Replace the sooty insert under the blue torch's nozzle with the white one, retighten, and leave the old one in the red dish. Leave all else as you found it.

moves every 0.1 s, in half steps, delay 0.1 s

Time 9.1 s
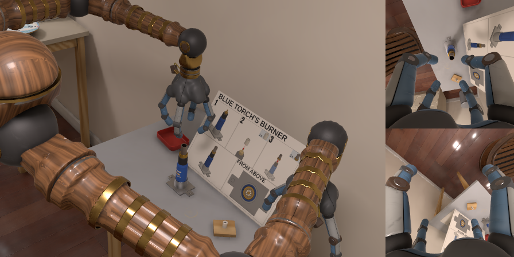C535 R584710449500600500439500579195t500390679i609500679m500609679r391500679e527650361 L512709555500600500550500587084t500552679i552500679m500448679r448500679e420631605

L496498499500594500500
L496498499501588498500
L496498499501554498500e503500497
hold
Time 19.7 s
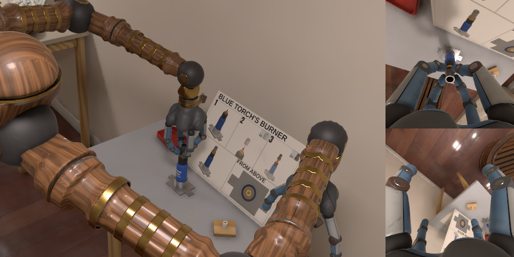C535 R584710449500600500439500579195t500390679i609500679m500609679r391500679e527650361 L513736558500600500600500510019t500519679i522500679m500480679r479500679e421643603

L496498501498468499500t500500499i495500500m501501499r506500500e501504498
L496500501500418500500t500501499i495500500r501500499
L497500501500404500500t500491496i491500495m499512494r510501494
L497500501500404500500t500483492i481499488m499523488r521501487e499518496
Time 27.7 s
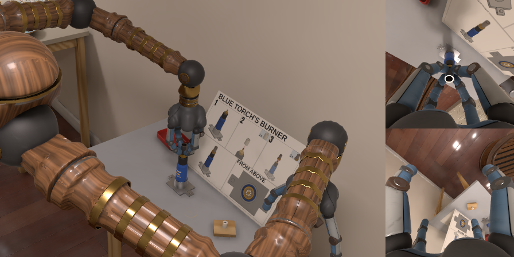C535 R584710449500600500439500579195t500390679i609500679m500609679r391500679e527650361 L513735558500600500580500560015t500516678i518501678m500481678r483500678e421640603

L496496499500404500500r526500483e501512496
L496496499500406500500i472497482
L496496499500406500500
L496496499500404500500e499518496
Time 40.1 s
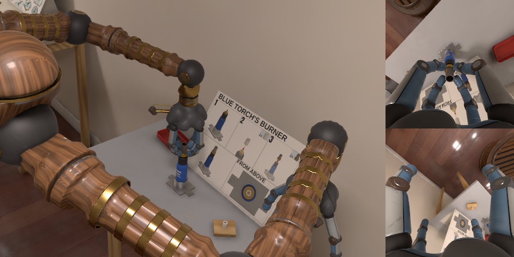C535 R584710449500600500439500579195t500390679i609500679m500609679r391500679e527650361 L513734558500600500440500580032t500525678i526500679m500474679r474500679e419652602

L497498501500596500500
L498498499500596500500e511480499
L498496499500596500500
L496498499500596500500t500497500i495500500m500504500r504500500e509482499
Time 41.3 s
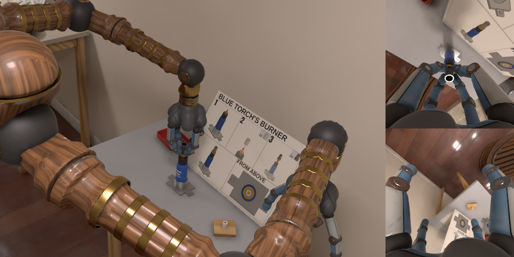C535 R584710449500600500439500579195t500390679i609500679m500609679r391500679e527650361 L513734558500600500574500567018t500519680i520500680m501480680r482499680e420644603

L496498501500406500500t500480488i469499481m499528482r526501482
L498498499500406500500t500479487i469499479m499529481r528501481e502518494
L498496499500406500500m500528482
L498496499500406500500t500481488m501528482
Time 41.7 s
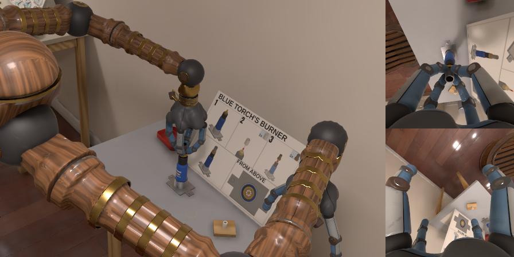C535 R584710449500600500439500579195t500390679i609500679m500609679r391500679e527650361 L513734558500600500521500598015t500517679i517499679m499482678r483500678e419647603

L498496499501404498500i470501481e500520494
L498496499501404498500
L498496499500404500500e503518492
L498496499500402500500
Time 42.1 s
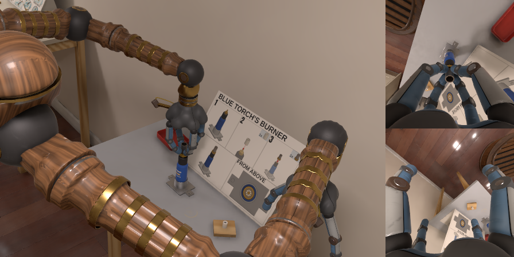C535 R584710449500600500439500579195t500390679i609500679m500609679r391500679e527650361 L513734558500600500450500587014t500517679i517499679m499483678r483500678e418651602

L498496499500402500500
L498496499498402499500e499524491
L498496499501404498500
L498496499501404498500
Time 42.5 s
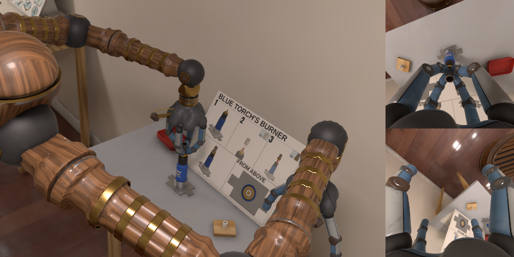C535 R584710449500600500439500579195t500390679i609500679m500609679r391500679e527650361 L513734558500600500405500530014t500517679i517499679m499483678r483500679e418656601

L498496499500402500500e501524490
L498496499500402500500t500480488i471501481m503527482r528499481
L498496499500404500500
L498496499501404498500e498530487
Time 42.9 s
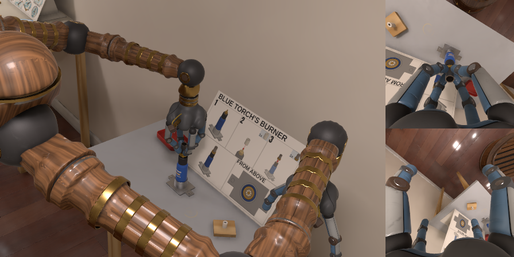C535 R584710449500600500439500579195t500390679i609500679m500609679r391500679e527650361 L513734558500600500410500457014t500517679i517499679m499483678r483500679e417662599

L497498501501402498500
L496498501500402500500e501526485
L497498501500404500500
L498498499500404500500
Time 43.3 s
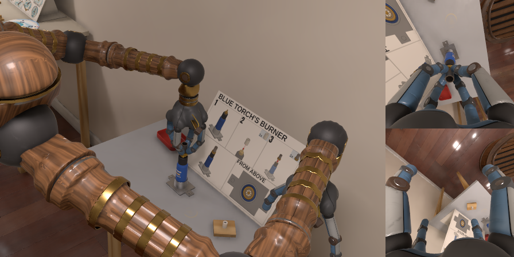C535 R584710448500600500439500579195t500390679i609500679m500609679r391500679e527650361 L513734558500600500462500407014t500517679i517499679m499483678r483500678e416669596

L496498499501402498500e501534479
L496498499501400498500
L496498501500400500500e503530478
L496498499500400500500
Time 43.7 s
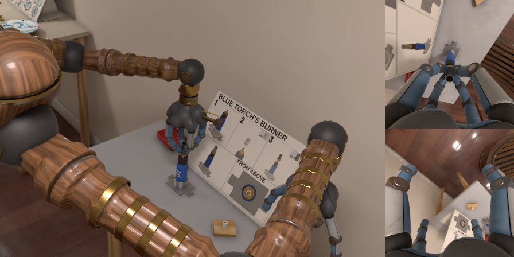C535 R584710449500600500439500579195t500390679i609500679m500609679r391500679e527650361 L513734558500600500536500407014t500517679i517499679m499483678r483500678e415677592

L497496501502412501500e506526477
L496498499500450500500
hold
Lt500481488m503526483r527498482
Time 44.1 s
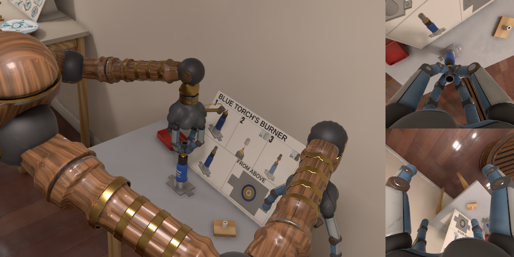C535 R584710449500600500439500579195t500390679i609500679m500609679r391500679e527650361 L513733558500600500582500443014t500517679i517499679m499483678r483500678e415683588

Lt500486492i479502488m504519489r520498488
L497494501
L497486501i478502487
L496474499m502520489r520499488
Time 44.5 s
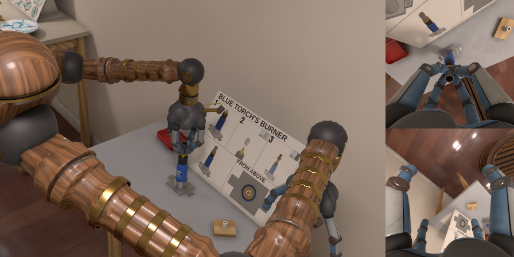C535 R584710449500600500439500579195t500390679i609500679m500609679r391500679e527650361 L513733558500600500583500444015t500517679i518500680m500482679r483500678e415683588

L496460499
L492454504e509476511
L477458513500502500500
L458472524500504500500t500484491i476501485m502522486r522499486
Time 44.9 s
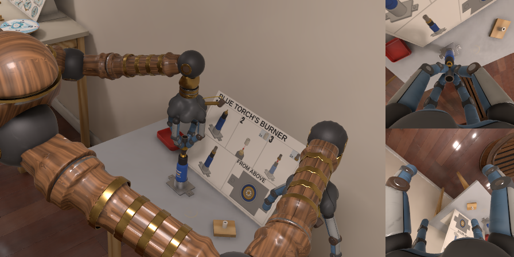C535 R584710449500600500439500579195t500390679i609500679m500609679r391500679e527650361 L513726558500600500582499443015t500517679i518500680m500482679r483500678e415680590

L438504534500506500500t500482489i473501483m502525484r525500484
L430532540500506500500t500481488i470501480m502528482r527500482e434526520
L432550540499506502500t500480488r528499482e432528515
L437560536499508502500e436532508
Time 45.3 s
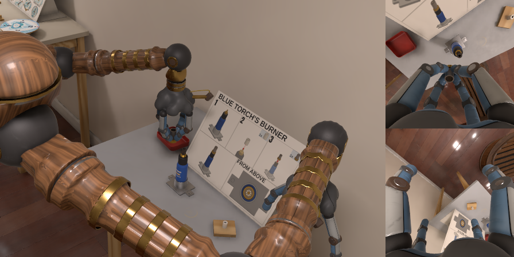C535 R584710449500600500439500579195t500390679i609500679m500609679r391500679e527650361 L501726565501600500580499440015t500517678i517499680m500483679r483500678e404683594

L443568531499508502500t500483490i473501483m503524485r525499484e438534502
L451574528500508500500t500482489i472501482m503526484r526499483e444532498
L458578524502508501500t500483490i473501483m503525485r525499484e452528492
L464580520502506501500t500481488i470501480m502527482r527500482e460528489
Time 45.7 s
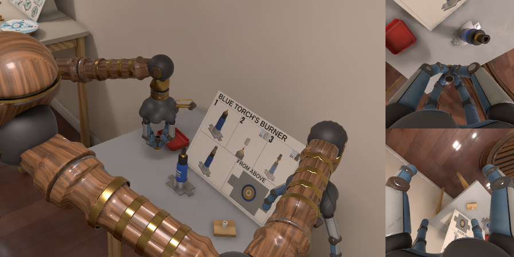C535 R584710449500600500439500579195t500390679i609500679m500609679r391500679e527650361 L488743572501600500576499435015t500517678i517499680m500482679r483500678e386692595

L472580514500506500500m502528482e468526487
L480576510500506500500e479522487
L487562506500506500500e489516488
L493548502e497512491
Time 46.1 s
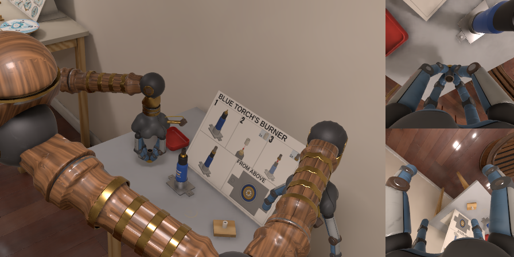C535 R584710449500600500439500579195t500390679i609500679m500609679r391500679e527650361 L483761575500600500573500431014t500517678i517499679m500483679r483500678e380697592

L496536501
L497526501
L498516499i471501481m503527483r527499482
L496508499t500489494i482501490m502516491r517499491
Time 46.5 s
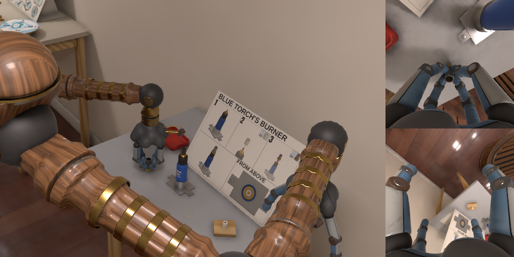C535 R584710449500600500439500579195t500390679i609500679m500609679r391500679e527650361 L483768576500600500572500431014t500517678i517499679m500483679r483500678e379699591

L496504499t500497499i495500498m500504498r504500498
Lt500501500i501500500m500499500r499500500
L497500501t500501500i501500500m500499500
Lt500502499i501500499m500499499r499500499
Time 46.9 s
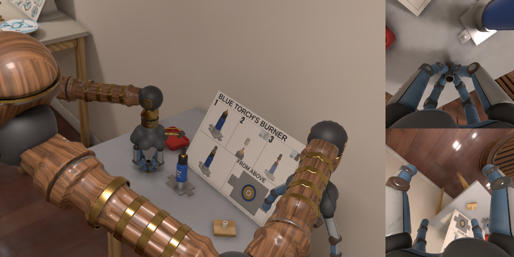C535 R584710449500600500439500579195t500390679i609500679m500609679r391500679e527650361 L483769575500600500572500431019t500519679i519499680m499480679r481500679e379700590

Lt500502499i502500499m500498499r498500499
Lt500507499i508500499m500494499r494500499
Lt500506500m501494500r493500500
Li505501500r495500501
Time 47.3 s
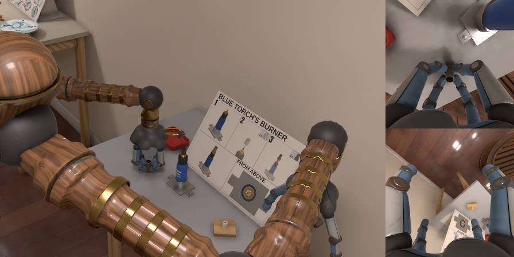C535 R584710449500600500439500579195t500390679i609500679m500609679r391500679e527650361 L483770576500600500572500431029t500525678i525499679m500476678r476500678e379700590

Li501501500m500498501r498500501
L498490499
L498478499
L497462501
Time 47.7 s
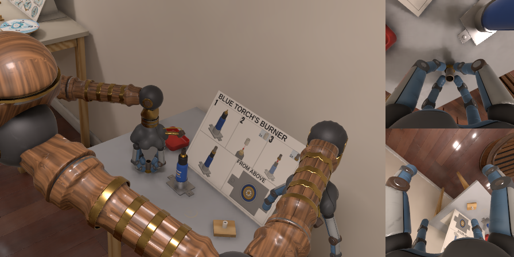C535 R584710449500600500439500579195t500390679i609500679m500609679r391500679e527650361 L483768575500600500572500431032t500526678i526500679m500474679r474500679e379699590

L497446501e509480516
L499432497500502500500e514472522
L504420495500506500500e522468522
L511412491500508500500e533464522
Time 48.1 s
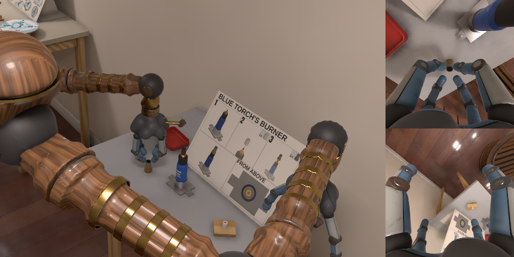C535 R584710449500600500439500579195t500390679i609500679m500609679r391500679e527650361 L484753575501600500570500429032t500526678i526500679m500474679r474500679e381694594

L521408488500508500500e546458520
L532410479499508502500e560456516
L545414473499508502500e573454510
L556424466500510500500e580456501
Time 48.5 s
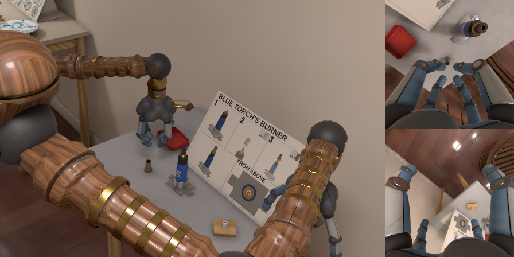C535 R584710449500600500439500579195t500390679i609500679m500609679r391500679e527650361 L490736572500600501567500425032t500526678i526500679m500474679r474500679e388688598

L561436462500508500500e584456495
L570452456498508499500e587458485
L575470453498508499500e586462476
L561498462500508500500
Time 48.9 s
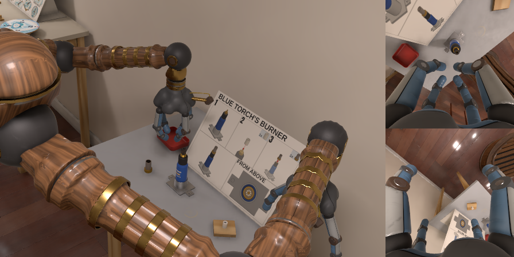C535 R584710449500600500439500579195t500390679i609500679m500609679r391500679e527650361 L505724563500600500561500421032t500526678i526500679m500474679r474500679e406678597

L542524474501506498500
L521538488
L503540499
L495534503
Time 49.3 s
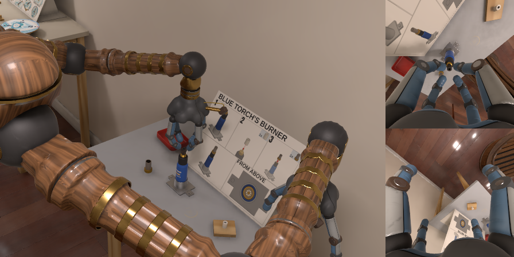C535 R584710449500600500439500579195t500390679i609500679m500609679r391500679e527650361 L514729557499600500559500419032t500526678i526500679m500474679r474500679e416676591

L493524502
L496516501
L498510499i499500500m500501500r501500500
Lt500496500i495500500m500505500r505500500
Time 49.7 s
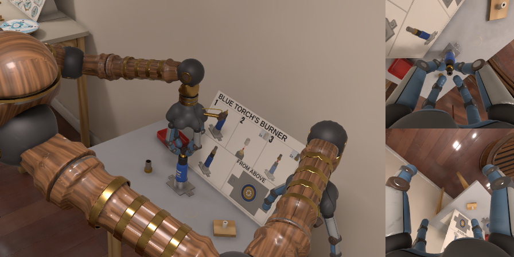C535 R584710449500600500439500579195t500390679i609500679m500609679r391500679e527650361 L513734558500600500559500419032t500526678i526500679m500474679r474500679e415680590

L496502501
Lt500496501i495500500m500506500r505500500
Lt500496501i495500500m500506500r505500500
Lt500495500i495500500m500506500r505500500
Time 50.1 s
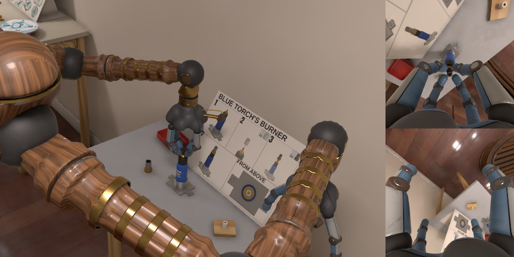C535 R584710449500600500439500579195t500390679i609500679m500609679r391500679e527650361 L513735558500600500559500419023t500522679i521500679m500479679r479500679e414680590

L498498499t500494500i495500500m500506500r506500500
Lt500494500i494500500m500506500r506500500
Lt500494500i494500500m500502500r506500500
Lt500498499i497500499m500505498r504500498
